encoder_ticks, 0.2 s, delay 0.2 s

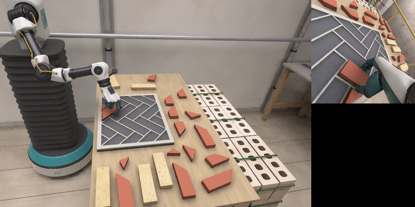R joints 22 38 81 16 -85 34, 469 -541 940, -19 6 -98, 71 -68 -18, 43, tips 16 18 124, 24 76 125, 7 76 126, -10 42 56, -22 42 51. Torso joints 424. Base. Camera 491 -1465 1616, 19 80 -57, 98 -18 8
2295,2476,2967,2235,1080,2433,43,16,18,124,24,76,125,7,76,126,-10,42,56,-22,42,51,424,0,0,2048

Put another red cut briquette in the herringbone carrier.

2299,2485,2982,2243,1062,2435,48,16,14,124,24,79,125,7,79,126,-10,42,57,-22,42,51,424,0,0,2048
